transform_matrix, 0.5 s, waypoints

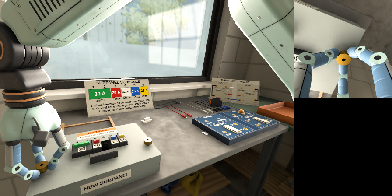R 389 370 82, 0 0 -100, 33 94 0, 19, tips 0 -16 146, 16 8 147, -15 9 146. Base. Camera 59 332 330, 76 -57 -30, -59 -81 5
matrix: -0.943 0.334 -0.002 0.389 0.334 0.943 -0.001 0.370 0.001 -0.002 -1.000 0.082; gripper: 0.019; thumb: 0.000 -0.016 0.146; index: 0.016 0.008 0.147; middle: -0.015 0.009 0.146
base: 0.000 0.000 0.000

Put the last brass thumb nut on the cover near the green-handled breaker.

matrix: -0.076 0.997 -0.005 0.389 0.997 0.076 0.000 0.371 0.000 -0.005 -1.000 0.084; gripper: 0.004; thumb: 0.000 -0.003 0.140; index: -0.003 -0.001 0.136; middle: 0.000 0.002 0.138
